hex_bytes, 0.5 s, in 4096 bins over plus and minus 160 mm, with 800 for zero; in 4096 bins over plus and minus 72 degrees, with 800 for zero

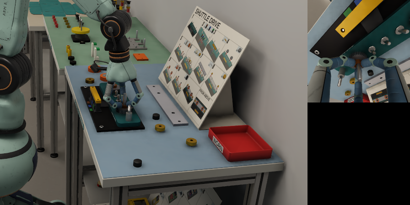R -42 597 1316, 14 99 2, 79 -13 59, 16, tips 0 -17 133, 13 7 132, -14 7 133. Base. Camera 639, 3 40 91, 100 -8 0

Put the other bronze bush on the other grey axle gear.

8017FC801800800800CC980075C8238AD860834741886856800800800
